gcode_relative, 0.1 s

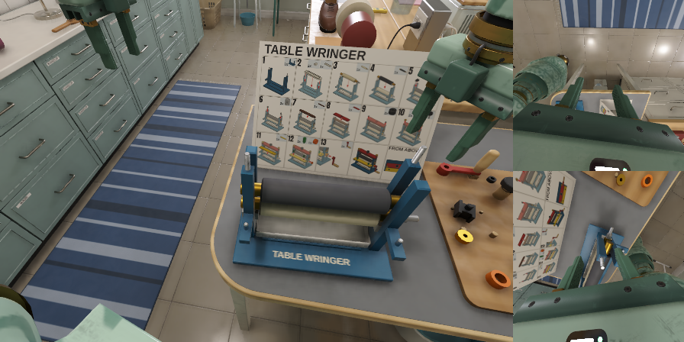R 526 -88 256, -1 -1 -100, -63 -78 1, 58. L 496 463 286, 0 1 -100, 100 5 0, 54. Base. Head 25 49. Camera 170 33 494, 60 28 -75, 42 -91 0

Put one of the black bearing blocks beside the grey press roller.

T1 G91 G1 X10.3 Y-16.2 Z-14.4 A0.2 B-0.1 C3.0 S57.7
